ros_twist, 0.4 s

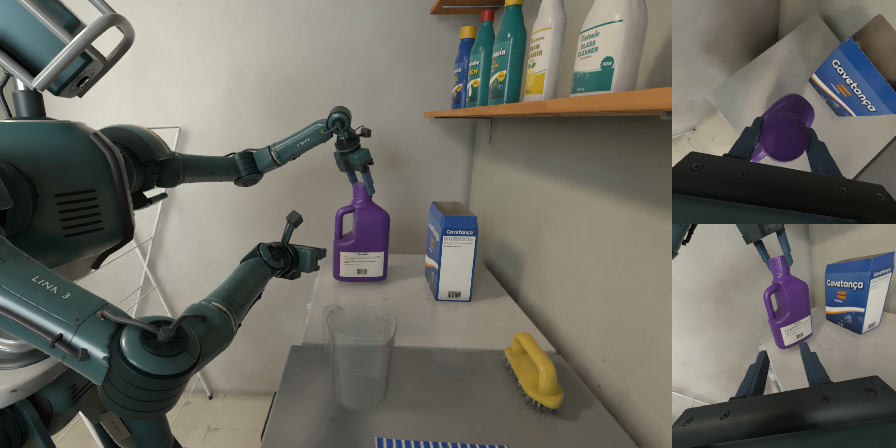R 435 246 180, 32 93 -20, 94 -33 0, 42. L 553 512 282, 32 26 -91, 62 -79 -1, 56. Camera 539 -595 474, -6 96 -26, 100 6 0

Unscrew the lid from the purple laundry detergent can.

right_twist: {linear: {x: 0.000, y: 0.000, z: 0.000}, angular: {x: 0.00, y: 0.00, z: 0.00}}
right_gripper: {position: 0.042}
left_twist: {linear: {x: -0.020, y: -0.177, z: -0.004}, angular: {x: 0.00, y: -0.01, z: 0.07}}
left_gripper: {position: 0.046}
